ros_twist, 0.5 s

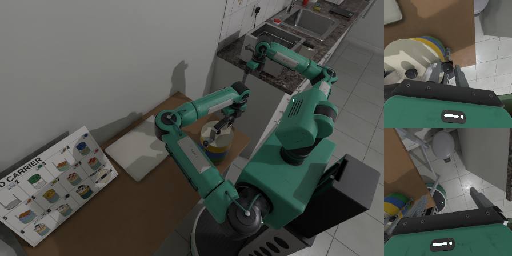R 447 -501 250, 0 0 -100, -16 -99 0, 110. L 372 -200 179, 0 -1 -100, -40 -92 0, 34. Base. Camera 93 538 1034, 36 -52 -78, -76 -65 8

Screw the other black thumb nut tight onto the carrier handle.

right_twist: {linear: {x: 0.000, y: 0.000, z: 0.000}, angular: {x: 0.00, y: 0.00, z: 0.00}}
right_gripper: {position: 0.110}
left_twist: {linear: {x: 0.000, y: -0.001, z: 0.001}, angular: {x: 0.00, y: 0.00, z: 2.20}}
left_gripper: {position: 0.034}
cmd_vel: {linear: {x: 0.000, y: 0.000}, angular: {z: 0.000}}
